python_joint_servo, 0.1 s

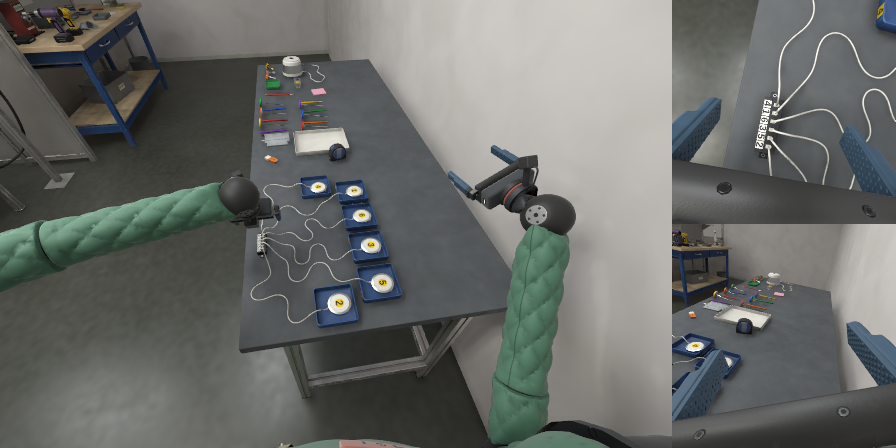R joints 3 10 22 131 49 -57 133, 694 -393 1168, 96 27 -7, 28 -88 38, 110. L joints 61 48 -81 117 -142 79 76, 742 172 973, 50 3 -87, 6 -100 1, 110. Torso joints 830. Camera 141 -6 1588, 67 -6 -74, -9 -100 0
right.servo_j([0.045, 0.176, 0.391, 2.280, 0.852, -0.989, 2.326])
right.gripper.move(0.110)
left.servo_j([1.067, 0.829, -1.416, 2.043, -2.483, 1.371, 1.324])
left.gripper.move(0.110)
torso.move(0.830)

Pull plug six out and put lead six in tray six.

left.servo_j([1.058, 0.827, -1.419, 2.033, -2.492, 1.360, 1.323])
left.gripper.move(0.070)
